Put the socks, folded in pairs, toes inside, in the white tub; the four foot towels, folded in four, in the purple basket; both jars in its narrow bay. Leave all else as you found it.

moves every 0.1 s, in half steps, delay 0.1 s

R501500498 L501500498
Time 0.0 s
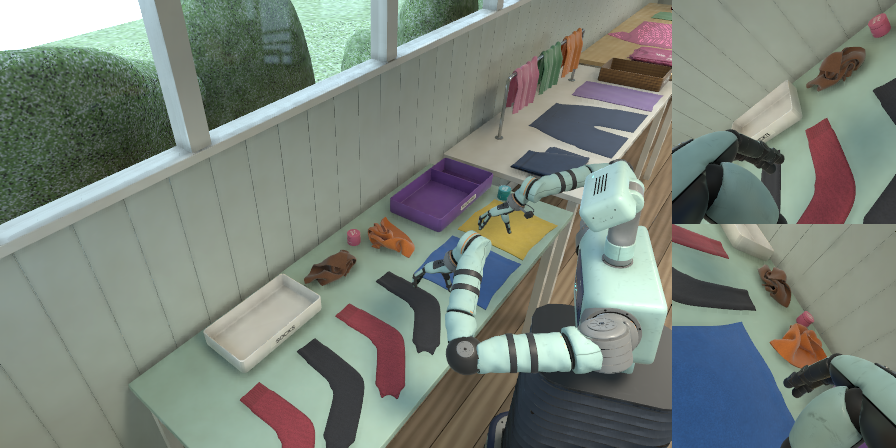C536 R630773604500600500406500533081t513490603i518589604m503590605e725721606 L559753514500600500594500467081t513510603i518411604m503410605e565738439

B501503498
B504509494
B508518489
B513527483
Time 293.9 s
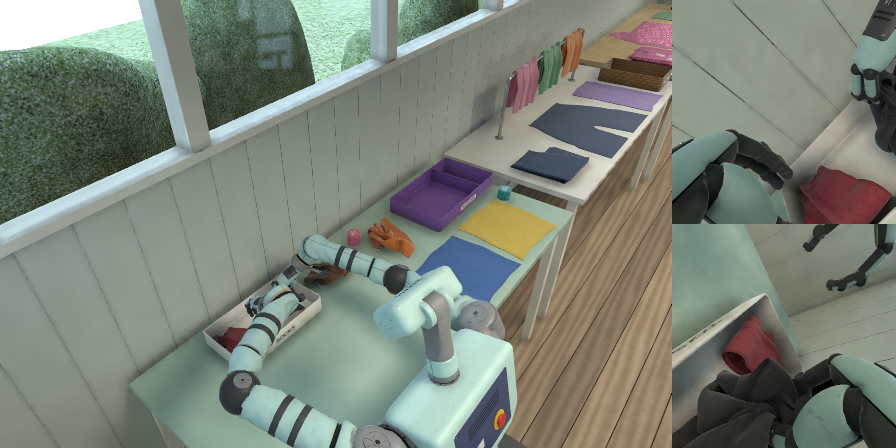C536 R441786548468593518427488433006t514534603i518552605m504552605e536759528 L431769505487598512574518435043t513488605i518433605m504432606e438727411

R503456495499500496500
R500454494499498496500
R500456494499498496500
R503474495499500496500
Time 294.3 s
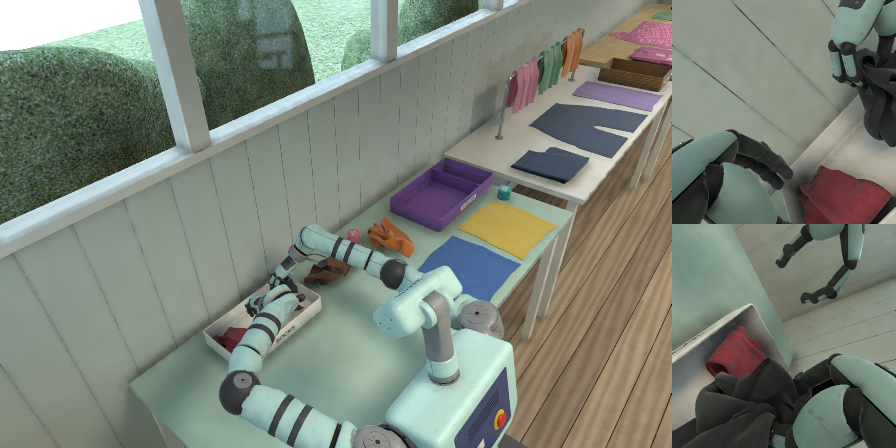C536 R441776548471594516427489432006t514534603i518552605m504552605e533752527 L431769505487598512574518435043t513488605i518433605m504432606e438727411

R503492497
hold
hold
hold
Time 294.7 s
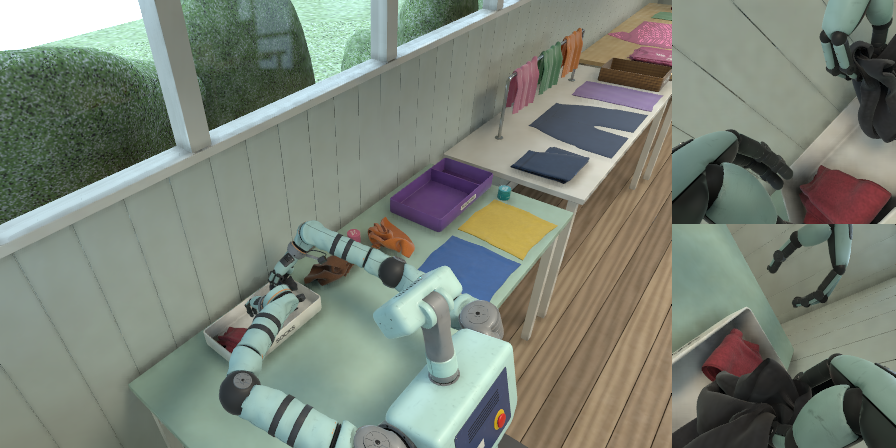C536 R441774548472595516427490432006t514534603i518552605m504552605e532749526 L431769505487598512574518435043t513488605i518433605m504432606e438727411

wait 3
R503472497 L501494489500502500500
R507446494 L499490480500506500500
R510438489498500501500 L499490473500508500500
R512442489 L501492473500508500500
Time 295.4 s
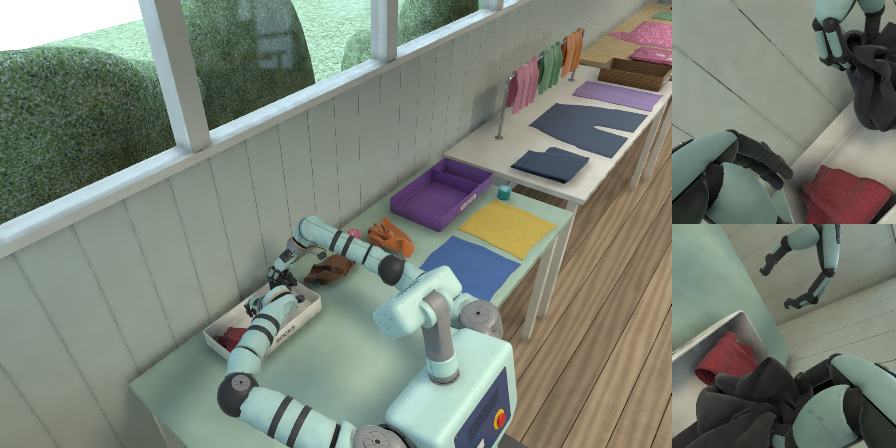C536 R442768547472595516427490432006t514534603i518552605m504552605e532746526 L431768503487598512572518433043t513488605i518433605m504432606e437726408

R515446488 L501492473500510500500
R517448487498500501500 L501494473500512500500
R519452485 L503494470499512498500
R518454483496500501500e515480511 L502496468499512498500
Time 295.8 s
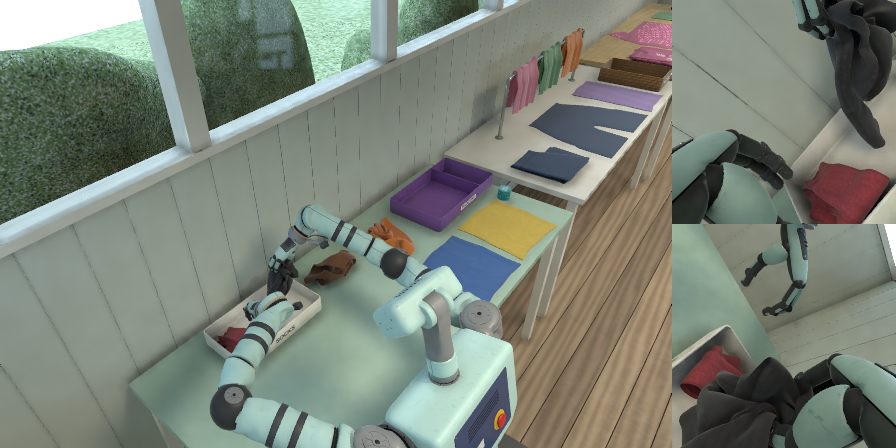C536 R445756545472595515427489433006t514534603i518552605m504552605e534741527 L431767497488598513567518428043t513488605i518433605m504432606e434726401

R520460482 L502496468500512500500
R522468482496500501500 L502496468500512500500
R522474482496498499500 L504498468500514500500
R524480479496498499500 L504500468500514500500
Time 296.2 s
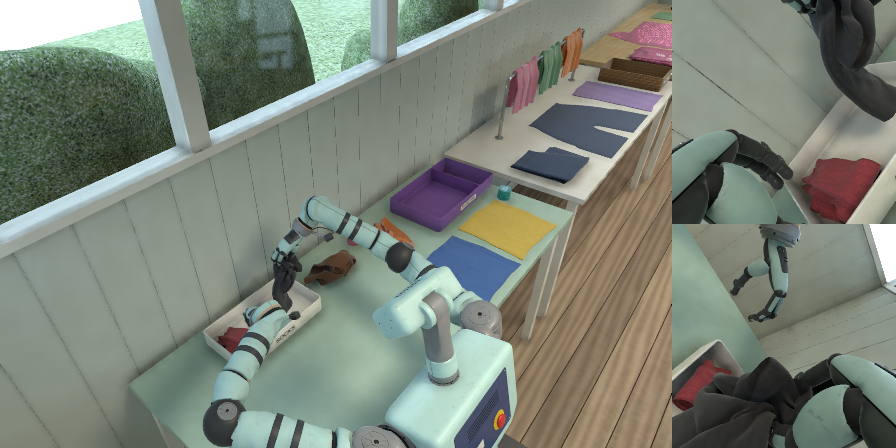C536 R449747541471595513427487433006t514534603i518552605m504552605e538738530 L431766490489598514560518422043t513488605i518433605m504432606e433726392

R525482477496500499500 L503500464500516500500
R529486476494500500500 L506500461500518500500
R534488471492500500500 L507502457500520500500
R536490466491502498500 L508504452501524502500
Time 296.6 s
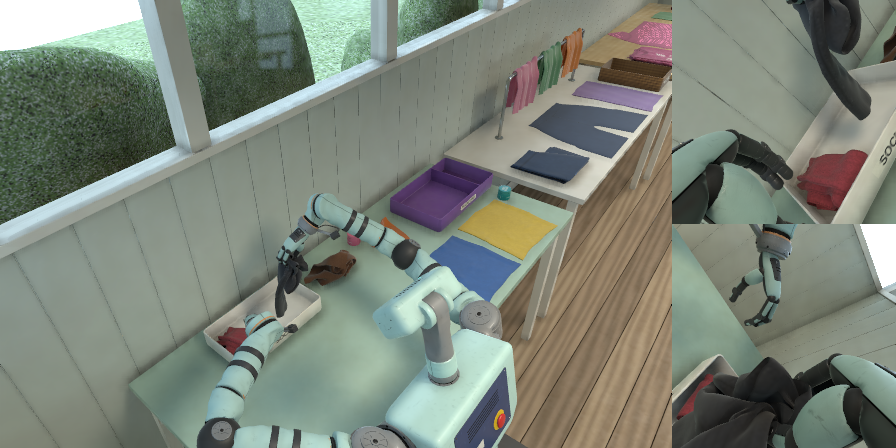C536 R454743536472595510427485433006t514534603i518552605m504552605e543739533 L432766482491598516550518415043t513488605i518433605m504432606e432727382

R539492461491502498500 L508506450502524501500
R543492458489502499500 L510506450504526499500
R545492457487502497500 L510508450502526499500
R545492457487502497500 L510508452502526501500
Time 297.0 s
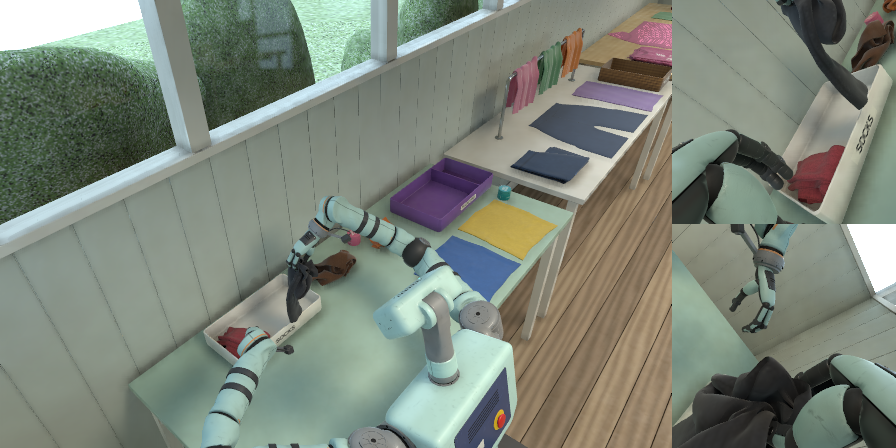C536 R461741529472596505426482435006t514534603i518552605m504552605e551741538 L433767473492598519535520409043t513488605i518433605m504432606e433729368

R543494458489500497500 L509508454504524499500
R541496458489500497500 L510508458504522499500
R537496461487500497500 L509508464502522499500
R535500466489498497500 L508508469502518499500
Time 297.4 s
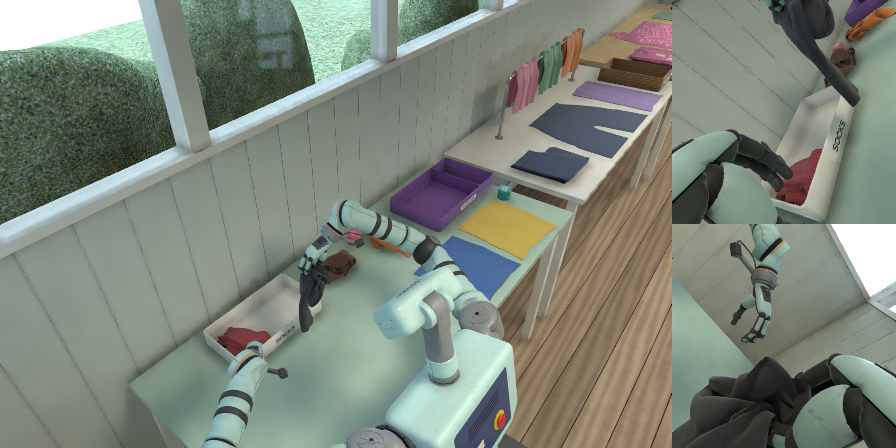C536 R472739518474597497424478439006t514534602i518552605m504552605e559742541 L436768462496597523515524404043t513488605i518433605m504432606e436730356

R530504472491498496500 L510508475502516499500
R528508472491498498500 L509508479500514500500
R526516473491498498500 L508508481500512500500
R524524475491496498500 L508508481502510499500
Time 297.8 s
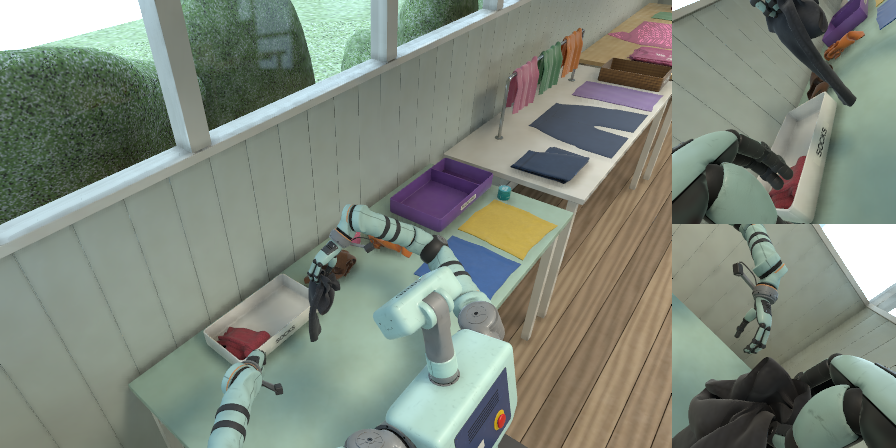C536 R478740511476597490424475440005t514534602i518552605m504552605e564743543 L437770456499597525502525403043t513488605i518433605m504432606e439730350

R523528477491496498500 L507506486502510499500
R520528480493498498500 L508506490500508500500
R511518487495500497500 L504504493500504500500
hold
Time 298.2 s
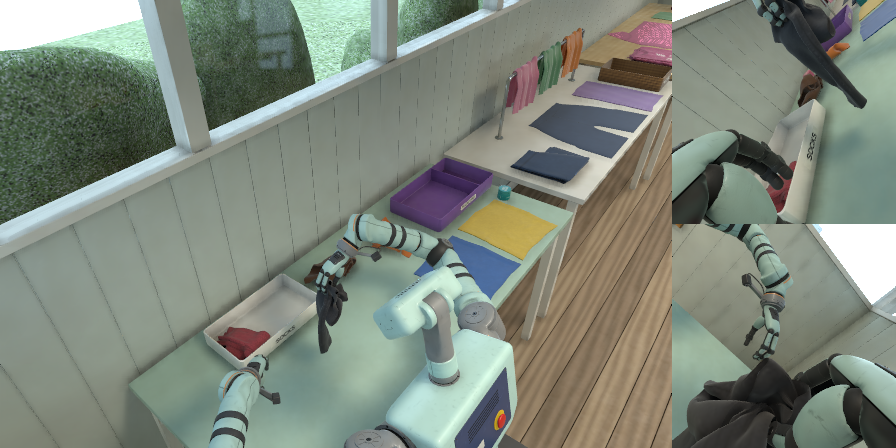C536 R483746506478596484425473440005t514534602i518552605m504552605e569748544 L439772453501597526495526404043t513488605i518433605m504432606e440730347

hold
R502500499
hold
hold
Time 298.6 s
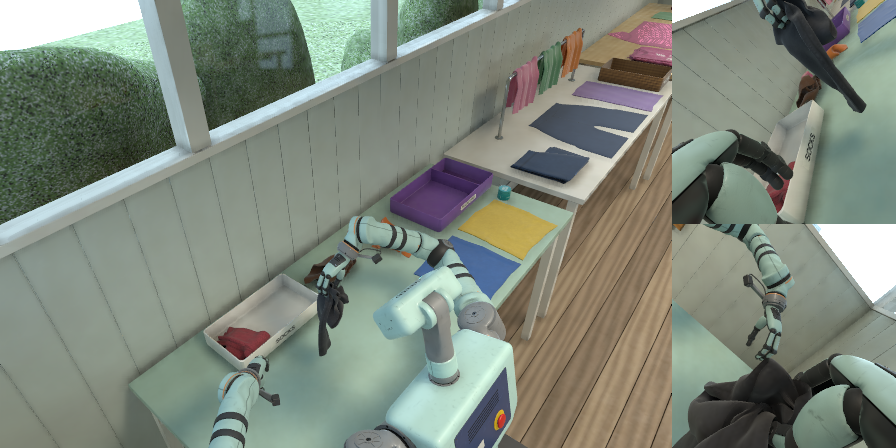C536 R483747506479596483425473440005t514534602i518552605m504552605e569748544 L439772453501597526494526404043t513488605i518433605m504432606e440730347

L504500499
L504500501
hold
hold
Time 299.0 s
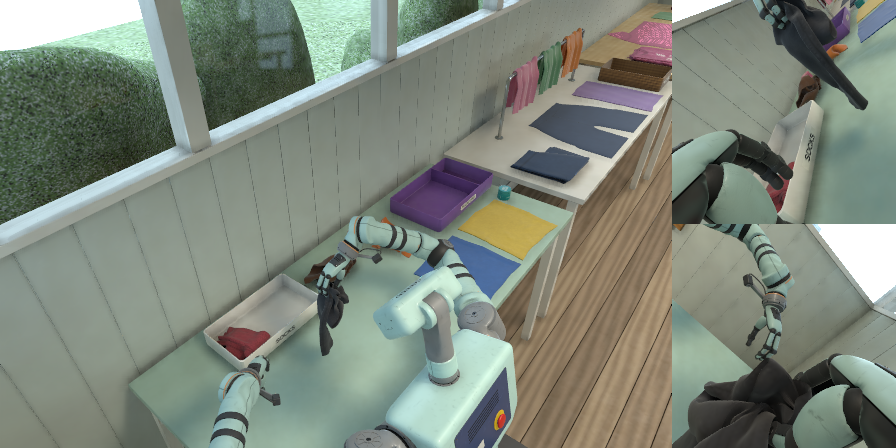C536 R483747506479596483425473440005t514534602i518552605m504552605e569748544 L439772453501597526495526404043t513488605i518433605m504432606e440730347

hold
hold
hold
hold
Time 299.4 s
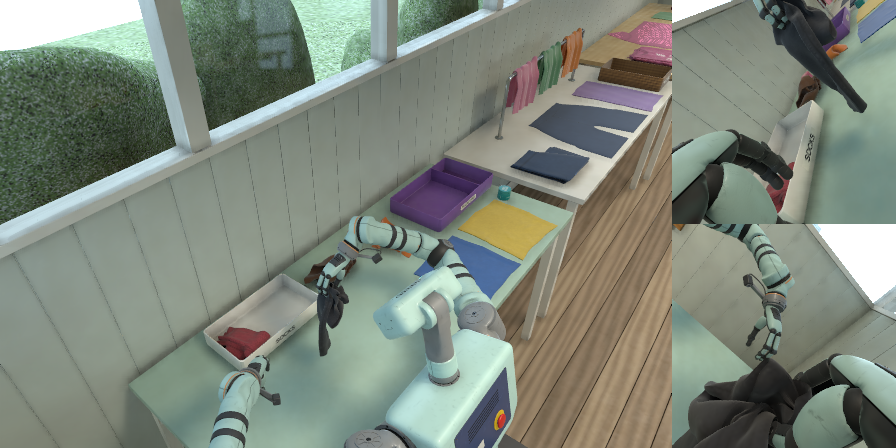C536 R483747506479596483425473440005t514534602i518552605m504552605e569748544 L439772453501597526495526404043t513488605i518433605m504432606e440730347

hold
hold
R507510502499500502500 L505502505
R512522505 L509504510
